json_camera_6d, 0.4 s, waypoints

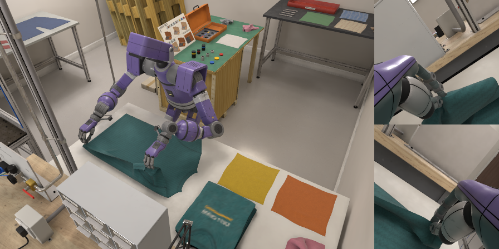R -608 104 1715, -22 91 34, -51 19 -84, 0, tips 17 46 121, 19 59 126, 4 54 124, -12 51 122. L -196 213 1481, -19 90 40, 52 -25 82, 0, tips 17 -49 120, 26 -56 125, 3 -52 124, -12 -50 122. Base. Camera 2067, -2 -75 -67
{"right": {"position": [-0.608, 0.104, 1.715], "rotation": [0.829, 0.362, -0.427, -0.514, 0.192, -0.836], "gripper": 0.000, "thumb": [0.017, 0.046, 0.121], "index": [0.019, 0.059, 0.126], "middle": [0.004, 0.054, 0.124], "ring": [-0.012, 0.051, 0.122]}, "left": {"position": [-0.196, 0.213, 1.481], "rotation": [-0.831, -0.363, 0.422, 0.523, -0.249, 0.815], "gripper": 0.000, "thumb": [0.017, -0.049, 0.120], "index": [0.026, -0.056, 0.125], "middle": [0.003, -0.052, 0.124], "ring": [-0.012, -0.050, 0.122]}, "base": [0.000, 0.000, 0.000]}

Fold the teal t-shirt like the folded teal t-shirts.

{"right": {"position": [-0.597, 0.098, 1.731], "rotation": [0.830, 0.361, -0.426, -0.492, 0.110, -0.864], "gripper": 0.000, "thumb": [0.020, 0.072, 0.106], "index": [0.020, 0.035, 0.116], "middle": [0.005, 0.046, 0.120], "ring": [-0.012, 0.051, 0.122]}, "left": {"position": [-0.164, 0.204, 1.531], "rotation": [-0.831, -0.362, 0.423, 0.506, -0.175, 0.845], "gripper": 0.000, "thumb": [0.020, -0.072, 0.106], "index": [0.019, -0.036, 0.115], "middle": [0.004, -0.045, 0.120], "ring": [-0.012, -0.050, 0.122]}, "base": [0.000, 0.000, 0.000]}
